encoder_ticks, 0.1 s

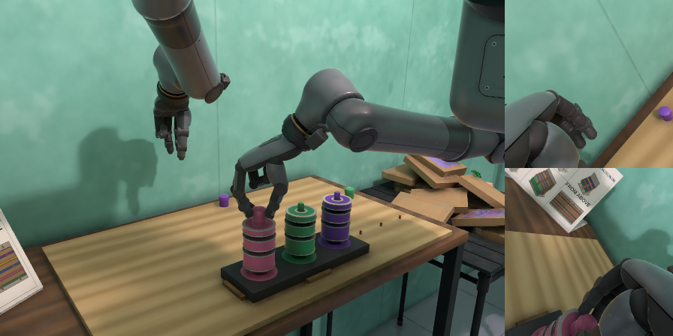R joints 25 18 -66 112 1 -77 47, 430 103 155, 4 -1 -100, 85 52 3, 17, tips 16 28 123, 25 61 124, 6 63 124, -14 43 56. L joints 87 40 -110 77 64 -28 61, 720 77 194, 1 0 -100, -95 31 0, 37, tips 17 -20 123, 26 -74 124, 6 -73 125, -13 -40 66. Torso joints 756. Camera -79 561 447, 72 -63 -31, -66 -75 0
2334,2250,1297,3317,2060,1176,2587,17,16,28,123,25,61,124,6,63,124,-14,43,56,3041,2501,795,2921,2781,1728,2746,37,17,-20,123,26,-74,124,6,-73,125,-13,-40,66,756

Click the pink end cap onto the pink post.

2333,2247,1289,3290,2061,1191,2588,2,21,65,106,23,43,116,6,43,115,-13,42,57,3041,2496,794,2909,2798,1731,2731,37,17,-20,124,26,-74,124,6,-73,125,-13,-40,66,755
